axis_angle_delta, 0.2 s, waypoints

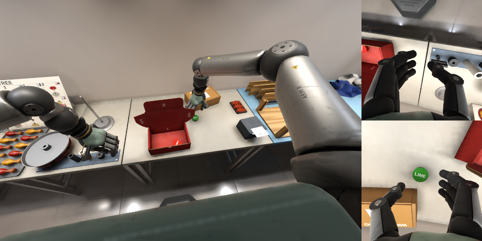R 638 -188 91, 0 0 -100, -36 93 0, 74, tips 0 -46 145, 23 45 147, 0 45 147, -23 45 147. L 413 275 150, 1 -16 -99, -3 99 -16, 24, tips 0 22 145, 23 -20 147, 0 -20 147, -23 -20 147. Base. Head -9 52. Camera 130 -9 666, 61 -9 -79, -15 -99 0

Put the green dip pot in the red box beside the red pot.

right position: 0.0 -0.1 -1.3; rotation: 0.20 -0.97 0.10 0.6; gripper: 7.5; thumb: 0.0 0.0 0.0; index: 0.0 0.0 0.0; middle: 0.0 0.0 0.0; ring: 0.0 0.0 0.0
left position: 0.0 -0.1 0.0; rotation: -0.94 0.34 -0.06 0.4; gripper: 2.4; thumb: 0.0 -0.1 0.0; index: 0.0 0.0 0.0; middle: 0.0 0.0 0.0; ring: 0.0 0.0 0.0
base: 0.1 0.0 0.0
head: 0.1 0.0
